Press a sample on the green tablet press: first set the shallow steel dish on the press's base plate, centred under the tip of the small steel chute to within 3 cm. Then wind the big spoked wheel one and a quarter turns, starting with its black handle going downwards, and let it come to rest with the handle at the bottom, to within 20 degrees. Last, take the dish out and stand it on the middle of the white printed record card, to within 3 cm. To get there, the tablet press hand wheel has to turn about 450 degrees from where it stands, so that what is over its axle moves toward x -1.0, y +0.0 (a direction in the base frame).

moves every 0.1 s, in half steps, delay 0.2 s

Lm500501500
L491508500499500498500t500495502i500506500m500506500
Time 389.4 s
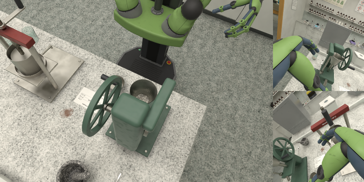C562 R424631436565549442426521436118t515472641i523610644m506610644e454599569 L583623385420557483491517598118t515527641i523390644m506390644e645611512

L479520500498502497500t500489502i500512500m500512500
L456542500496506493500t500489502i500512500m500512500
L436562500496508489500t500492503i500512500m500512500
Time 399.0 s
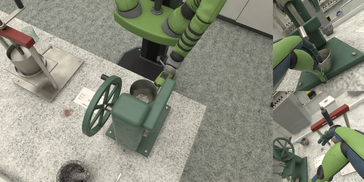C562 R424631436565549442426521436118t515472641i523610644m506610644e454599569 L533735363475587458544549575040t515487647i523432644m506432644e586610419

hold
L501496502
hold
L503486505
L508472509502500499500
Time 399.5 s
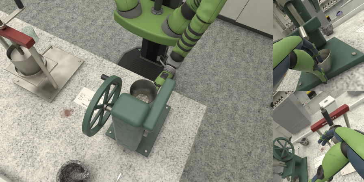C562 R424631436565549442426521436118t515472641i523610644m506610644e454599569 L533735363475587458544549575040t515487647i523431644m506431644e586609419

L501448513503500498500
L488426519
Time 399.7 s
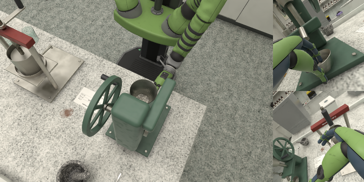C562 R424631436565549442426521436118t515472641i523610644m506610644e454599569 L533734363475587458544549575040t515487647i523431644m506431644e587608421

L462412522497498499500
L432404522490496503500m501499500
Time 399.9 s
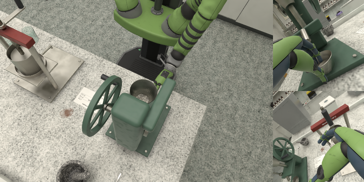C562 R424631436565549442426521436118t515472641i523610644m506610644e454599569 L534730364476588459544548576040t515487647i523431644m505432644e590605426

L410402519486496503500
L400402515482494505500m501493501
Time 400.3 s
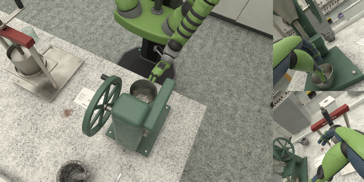C562 R424631436565549442426521436118t515472641i523610644m506610644e454599569 L524715367475585454542552574040t515487647i523431644m506432644e590599436

L412396515478490510500m500501500
L416396513475490509500
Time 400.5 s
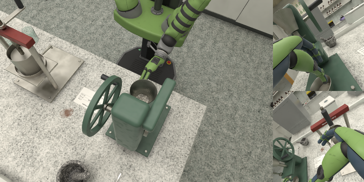C562 R424631436565549442426521436118t515472641i523610644m506610644e454599569 L516707368475582449539557572041t515487647i523431644m506431644e588597439

L424402511475490509500
L435414507476490511500
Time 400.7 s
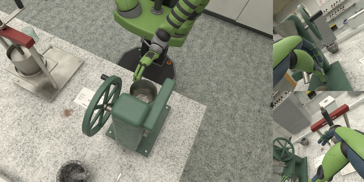C562 R424631436565549442426521436118t515472641i523610644m506610644e454599569 L508699368474578444536562570040t515487647i523431644m506431644e586596442

L455434505480492509500
L476460502
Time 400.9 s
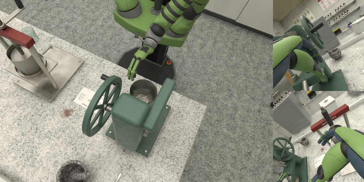C562 R424631436565549442426521436118t515472641i523610644m506610644e454599569 L502691369474574438533567566040t515487647i523431644m506432644e584595443

hold
hold
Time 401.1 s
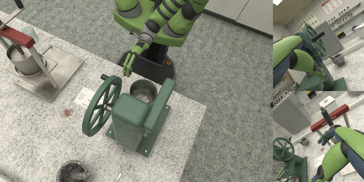C562 R424631436565549442426521436118t515472641i523610644m506610644e454599569 L498685369473570433529572563040t515487647i523431644m506432644e582595444

hold
hold
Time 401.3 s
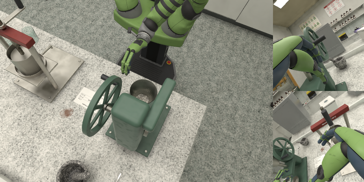C562 R424631436565549442426521436118t515472641i523610644m506610644e454599569 L497684369473568432528573562040t515487647i523431644m506432644e582595444

L493484499495498503500t500506499i500494500m500494500
L482468496490496506500
L466442492482492508500
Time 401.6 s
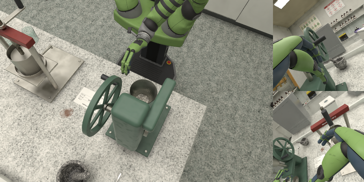C562 R424631436565549442426521436118t515472641i523610644m506610644e454599569 L497684369473568432528573562041t515487647i523431644m506431644e582595444

L455424486474490510500
L446408478468488513500
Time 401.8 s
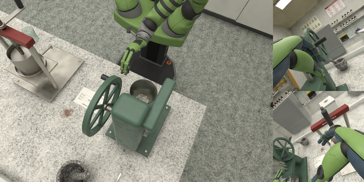C562 R424631436565549442426521436118t515472641i523610644m506610644e454599569 L495681368473566430526575560050t515492646i523426644m506426644e580595444

L440402467467486514500
L435416447467486514500
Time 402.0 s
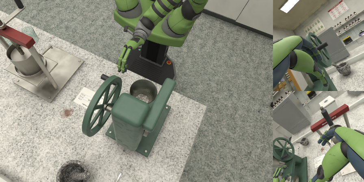C562 R424631436565549442426521436118t515472641i523610644m506610644e454599569 L492675366473560425523580555052t515492646i523426644m506426644e577596444

L436438428470488512500
L447484410480492509500
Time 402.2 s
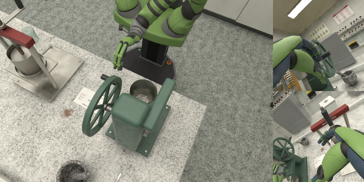C562 R424631436565549442426521436118t515472641i523610644m506610644e454599569 L487666363474552418517586549052t515492646i523425644m506426644e573597444

L462520404e423542457
L475546411495498503500e433544455
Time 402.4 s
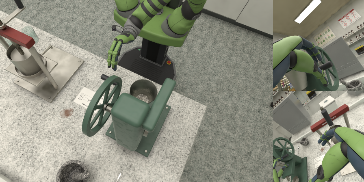C562 R424631436565549442426521436118t515472641i523610644m506610644e454599569 L481661357476544414513590542052t515492646i523425644m506426644e566599441

L480552424
L484552431
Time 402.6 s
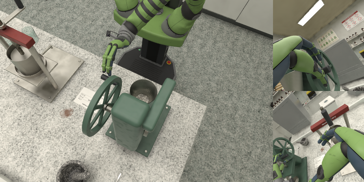C562 R424631436565549442426521436118t515472641i523610644m506610644e454599569 L478663349476542412511591540052t515492646i523425644m506426644e560603437

L484548435
L487542441
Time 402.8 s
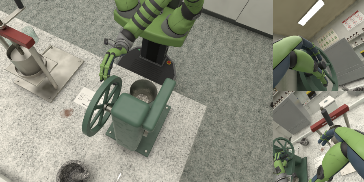C562 R424631436565549442426521436118t515472641i523610644m506610644e454599569 L476668343476541412511591539052t515492646i523425644m506426644e556606434

L489534449
L495520466
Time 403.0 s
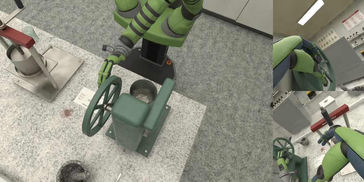C562 R424631436565549442426521436118t515472641i523610644m506610644e454599569 L475672337476541412511591539052t515492646i523425644m506426644e553610430

L499510482
hold
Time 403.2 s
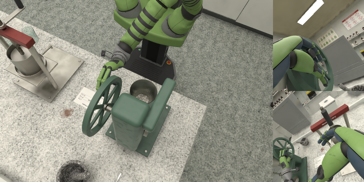C562 R424631436565549442426521436118t515472641i523610644m506610644e454599569 L473675333476541412511591539052t515492646i523425644m506426644e551612428

hold
hold
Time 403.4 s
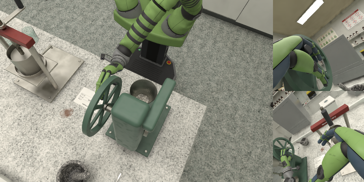C562 R424631436565549442426521436118t515472641i523610644m506610644e454599569 L473675331476541412511591539052t515492646i523425644m506426644e551613428

L503510501t500497500i500503500m500503500
L502526499t500491501i500508500m500508500
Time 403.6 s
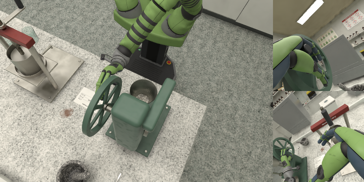C562 R424631436565549442426521436118t515472641i523610644m506610644e454599569 L473676331476541412511591539052t515492646i523425644m506426644e551613428

L498552492t500488501i500512500m500512500
L493574479t500488500i500508500m500512500
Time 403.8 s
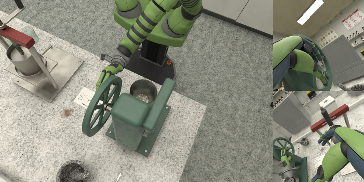C562 R424631436565549442426521436118t515472641i523610644m506610644e454599569 L473677331476541412511591539045t515489646i523429644m506429644e550613427

L484598459t500489500i500496500m500512500
L473608437t500489499m500511500
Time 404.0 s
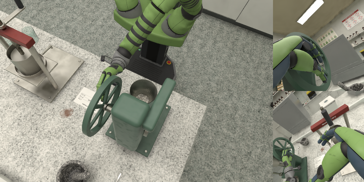C562 R424631437565549442426521436118t515472641i523610644m506610644e454599569 L473681331475541412510591539029t515481647i523436644m506438644e548616426

L463604415t500499500i500504499m500499499
L455588397t500491500i499516497m500501498
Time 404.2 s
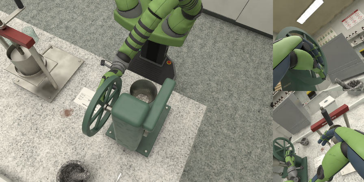C562 R424631437565549442426521436118t515472641i523610644m506610644e454599569 L471689328475540412510592539021t515474647i523430644m506445644e543622422

L449564389t501480499i498522495m500505497
L444540385t500501500i500499501m500503501
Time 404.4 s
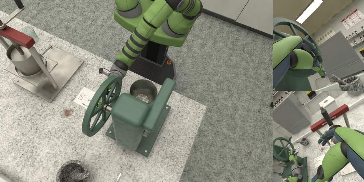C562 R424631436565549442426521436118t515472641i523610644m506610644e454599569 L467696320475540412510592539016t515472647i523438643m506443643e539629418

L443510383i501497503m500502502
L443480383i501498503m500501502
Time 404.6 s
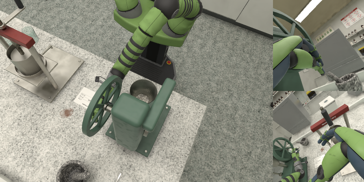C562 R424631436565549442426521436118t515472641i523610644m506610644e454599569 L463701312475540412511592539000t515463647i522447641m506448642e535637414

L447450390
L450422400t500501500i500505500
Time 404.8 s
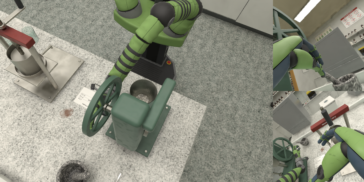C562 R424631436565549442426521436118t515472641i523610644m506610644e454599569 L458701302476540412511592538014t515475647i523443644m506448644e533644411

L460394417t500496500i500502499m500501499
L468372435t501483500i499508497m500504498
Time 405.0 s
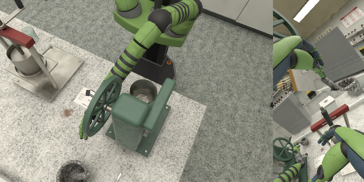C562 R424631436565549442426521436118t515472641i523610644m506610644e454599569 L454698294476539411511592538015t514477647i523446644m506449644e531650409

L480354461t502471498i498512494m499507496
L492354482t502470497i498513494m499508497
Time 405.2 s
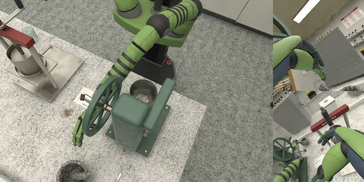C562 R424631436565549442426521436118t515472641i523610644m506610644e454599570 L450689287476538411511593536010t514475647i523448643m506450643e530653408

L501360502t502477496i498511496m500508498
L511370519t502485498i499508498m500506499
